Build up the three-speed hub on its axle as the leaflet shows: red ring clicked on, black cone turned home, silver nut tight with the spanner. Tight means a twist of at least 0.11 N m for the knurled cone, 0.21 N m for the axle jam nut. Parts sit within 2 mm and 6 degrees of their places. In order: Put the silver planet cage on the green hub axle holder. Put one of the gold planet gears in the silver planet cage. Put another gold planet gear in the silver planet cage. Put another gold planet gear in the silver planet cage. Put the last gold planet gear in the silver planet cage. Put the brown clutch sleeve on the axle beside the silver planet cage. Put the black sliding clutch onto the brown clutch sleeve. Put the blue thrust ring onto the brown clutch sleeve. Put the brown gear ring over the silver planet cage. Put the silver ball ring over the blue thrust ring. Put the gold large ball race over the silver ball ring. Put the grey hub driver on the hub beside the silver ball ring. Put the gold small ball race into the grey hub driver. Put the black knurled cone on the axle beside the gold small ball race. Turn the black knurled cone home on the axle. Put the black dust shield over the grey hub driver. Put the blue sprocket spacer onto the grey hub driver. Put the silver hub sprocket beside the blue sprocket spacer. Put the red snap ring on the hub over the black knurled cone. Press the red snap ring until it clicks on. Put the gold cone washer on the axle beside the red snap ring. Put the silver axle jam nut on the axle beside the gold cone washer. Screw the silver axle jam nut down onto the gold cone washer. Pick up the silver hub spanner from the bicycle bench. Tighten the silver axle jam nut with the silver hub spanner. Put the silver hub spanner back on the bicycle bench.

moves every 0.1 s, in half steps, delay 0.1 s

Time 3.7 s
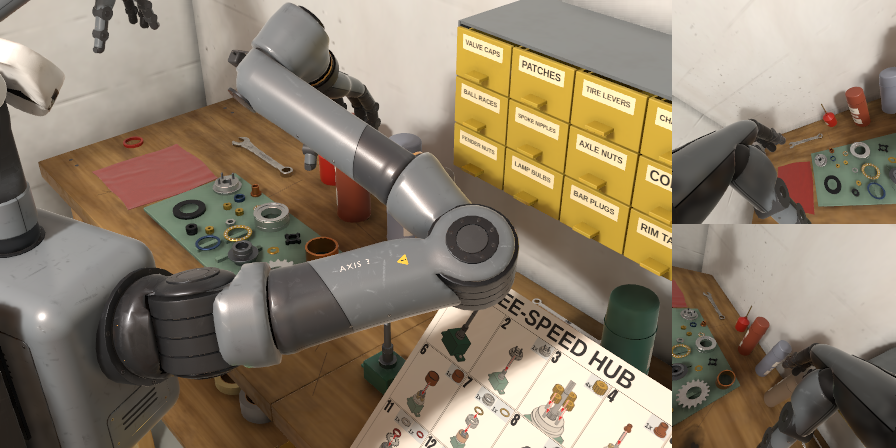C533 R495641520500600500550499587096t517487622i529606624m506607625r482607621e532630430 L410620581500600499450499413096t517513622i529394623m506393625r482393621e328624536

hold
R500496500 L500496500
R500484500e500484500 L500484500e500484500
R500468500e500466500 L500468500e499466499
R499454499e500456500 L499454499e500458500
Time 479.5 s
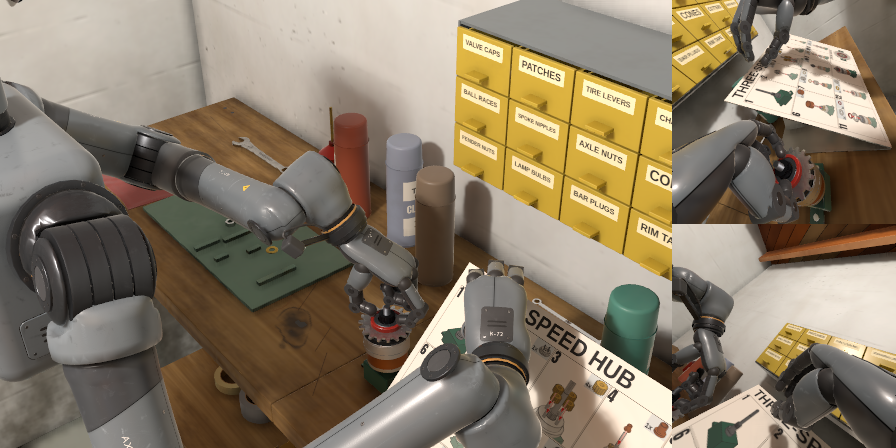C533 R540661450516556581509417555013t517532624i525561624m506561624r486561621e452684386 L511690479500600499405501532016t517476605i526431607m506456571r487460563e421658547

L500490500t501498501m500500497r500500497
L500488500t500501501i500499501m500500497e503490506
Lt499506501i500495502m500500506r500500506
Lt499511502i501489501m500500506r500500506
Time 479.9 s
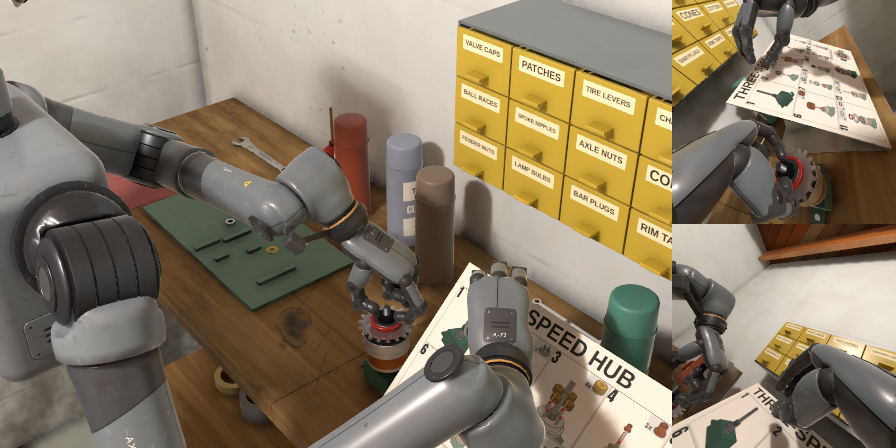C533 R541662450516556581509417555013t517532624i525561624m506561624r486561621e452684386 L511689479500600500405500532012t518473607i526434607m506456568r487460560e421657547

L500498500m500500506r500500506
Lt500506500m500500503
Li500498500
hold
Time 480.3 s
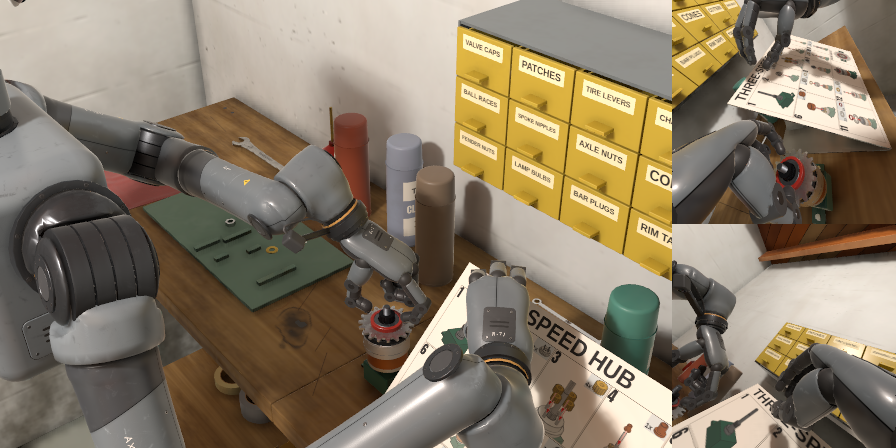C533 R541661450516556581509417556013t517532624i525561624m506561624r486561621e452684386 L511688479500600500405500532027t517484608i527423609m506456574r487460566e421657547

hold
L500504500
L500510500
L500510500
L500508500
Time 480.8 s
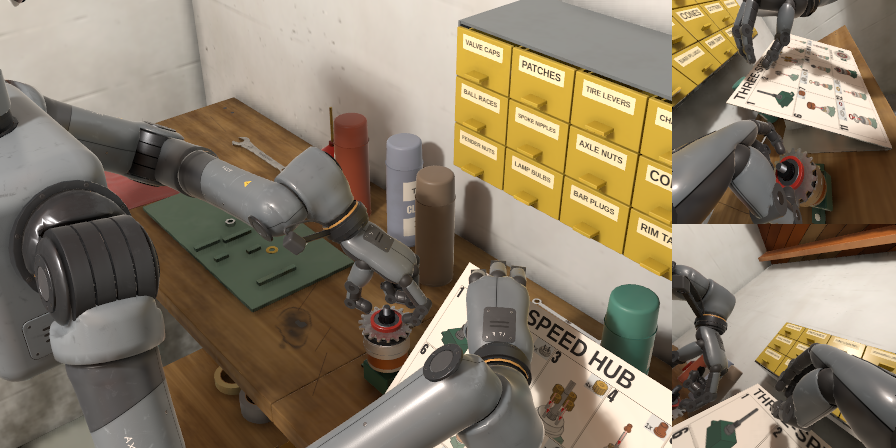C533 R541661450516556581509417556013t517532624i525561624m506561624r486561621e452684386 L511689479500600500405500532028t517484608i527423609m506456575r487460566e421657547

hold
L497502500
hold
hold
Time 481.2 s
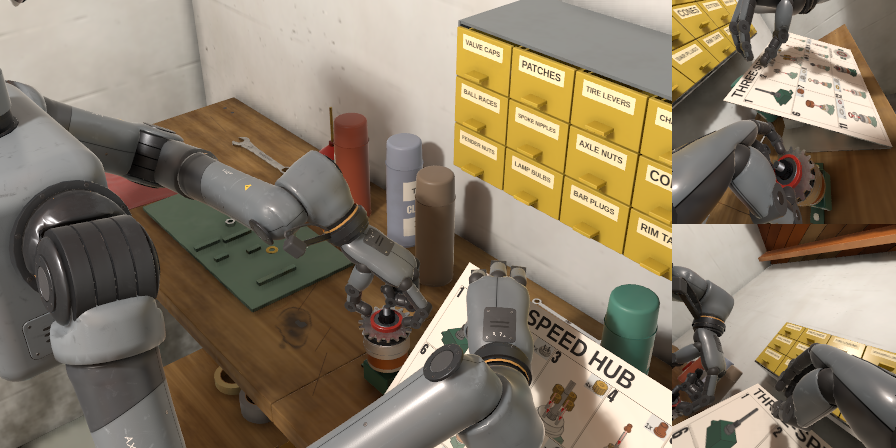C533 R541661450516556581509417556013t517532624i525561624m506561624r486561621e452684386 L511690479500600500405500532028t517484608i527423609m506456575r487460566e421658547

Lt500497500i500502500
Lt500495500i499505500
hold
Lt500496500i499505500
Lt500501500i500501500
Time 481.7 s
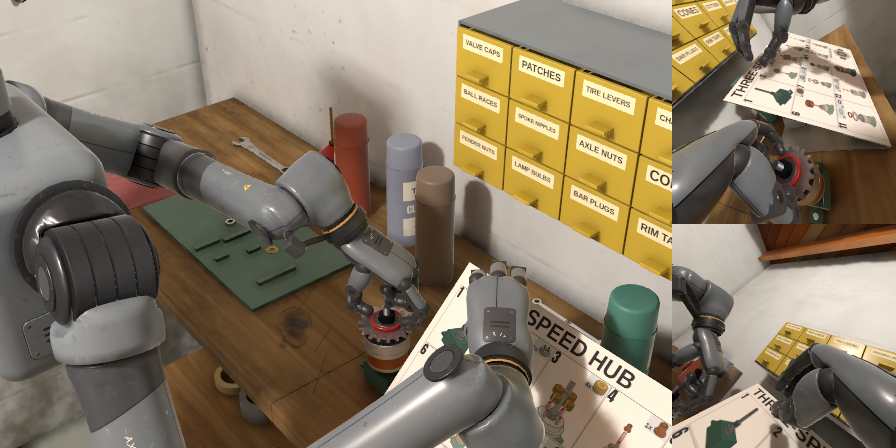C533 R541661450516556581509417555013t517532624i525561624m506561624r486561621e452684386 L511690479500600500405500532023t517481608i526426609m506456575r487460566e421658547

Lt501498499i500503499m500500498r500500498
Lm500500497r500500497
Lt501496499i500504499
L500500500m500500497r500500497
L500498500m500500497r500500497
L500496500m500500497
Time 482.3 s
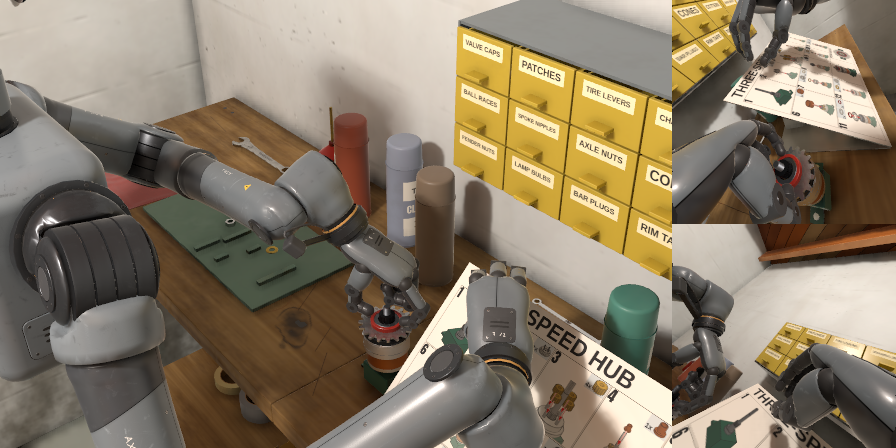C533 R541661450516556581509417556013t517532624i525561624m506561624r486561621e452684386 L511690479500600500405500532023t517481607i526427609m506456571r487460563e421658547

L500496500m500500497r500499498
L500494500t500495499i499505499m500500497r500499498
hold
Lm500500497r500499497
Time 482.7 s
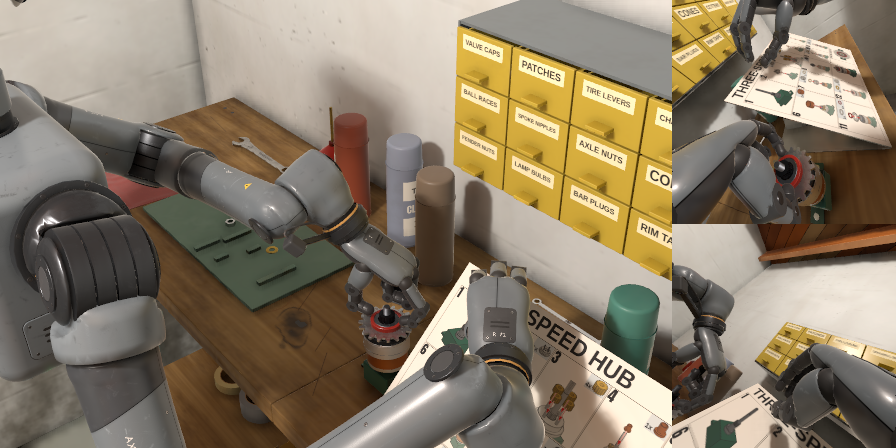C533 R541662450516556581509417556013t517532624i525561624m506561624r486561621e452684386 L511690479500600500405500532023t517481608i526427609m506456568r487459560e421657547

hold
hold
Lt500497499i500503499
Lt500500499i500500499m500500501r500501501
Lt500501500i500499500
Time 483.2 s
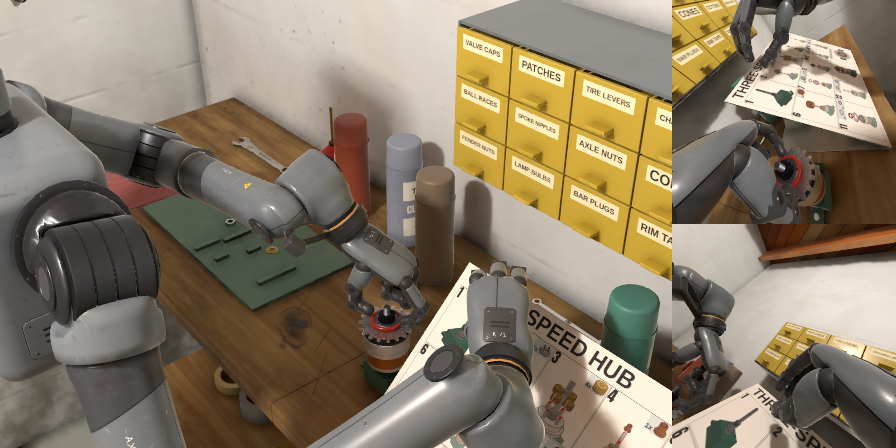C533 R541661450516556581509417556013t517532624i525561624m506561624r486561621e452684386 L511690479500600500405500532023t517481608i526427610m506456565r487458557e421657547

Lt500502500i500498500
Lt500504500i500495500m500500502r500500502
Lt500503500m500500505r500500505
Li500498500m500500506r500501506
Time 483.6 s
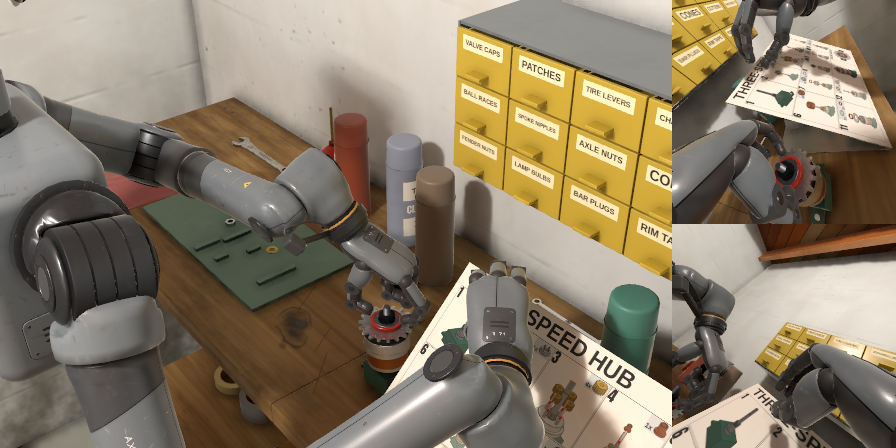C533 R541661450516556581509417556013t517532624i525561624m506561624r486561621e452684386 L511689479500600500405500532027t517483608i527424609m506456567r487459559e421657547

Lm500500506r500501505
Lr500500504
Lr500500502
Lm500500501
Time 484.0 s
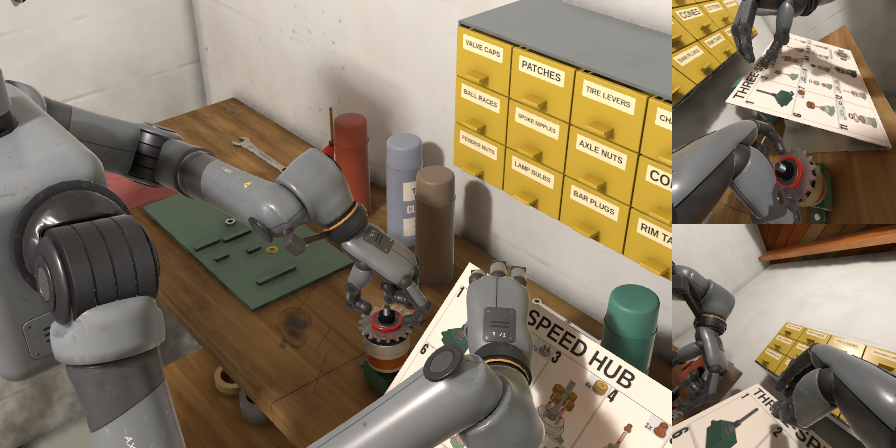C533 R541661450516556581509417556013t517532624i525561624m506561624r486561621e452684386 L511690479500600500405500532028t517484608i527423609m506456574r487460566e421657547

Lm500500501
hold
L499486501
L499464501
L500444500
L499434501
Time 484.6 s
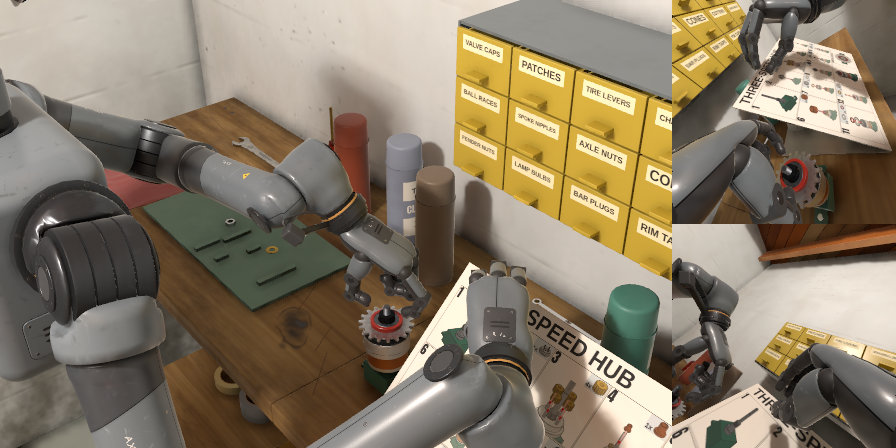C533 R541661450516556581509417556013t517532624i525561624m506561624r486561621e452684386 L511684480500600500405500532028t517484608i527423609m506456575r487460566e422656547

L492440511t500495500i499505500
L483458528500504500500
L470478550500508500500i499505500
L456492572500510500500t500497500i499505500
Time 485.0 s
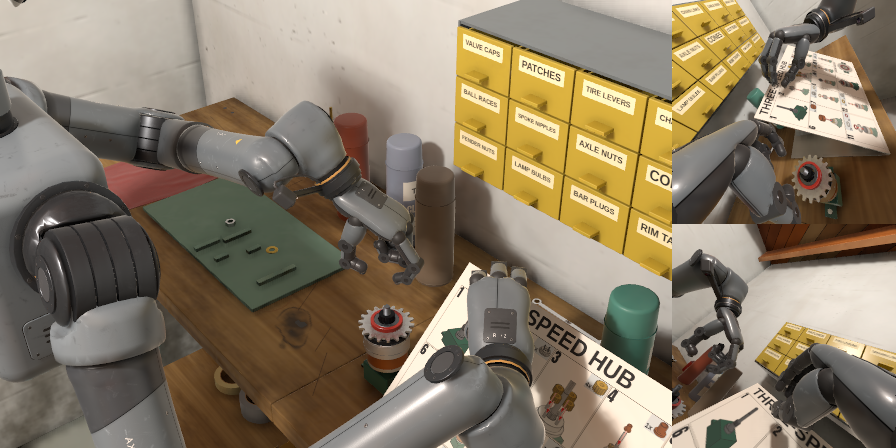C533 R541662450516556581509417555013t517532624i525561624m506561624r486561621e452684386 L508673484500600500406500534022t517481608i526427609m506456575r487460566e422652550

L448504586500510500500
L447514591500512500500t500498500
L448522589500514503500t500498500
L448530586500512503500t500500499i500502499
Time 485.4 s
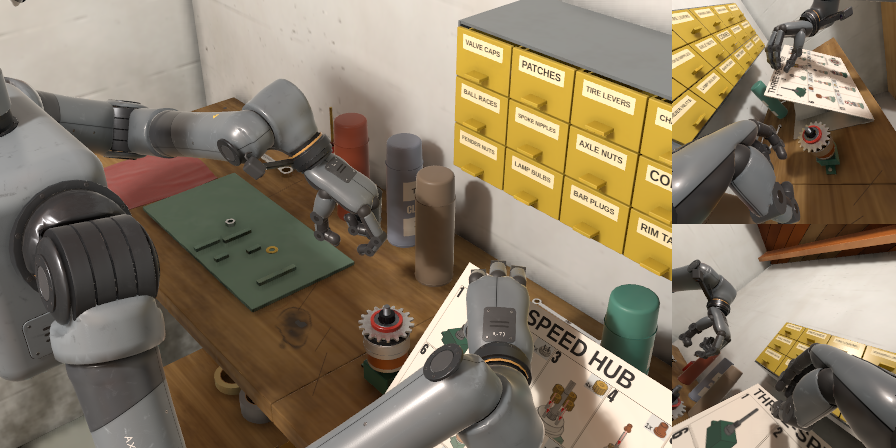C533 R541661450516556581509417555013t517532624i525561624m506561624r486561621e452684386 L498675503501600500409501542017t517478608i526432609m506456575r487460566e407653562

L448534586501512501500t500499500i500500499
L449536585500512500500t500499500
L451536586499512501500i500499500
L449536588500512503500
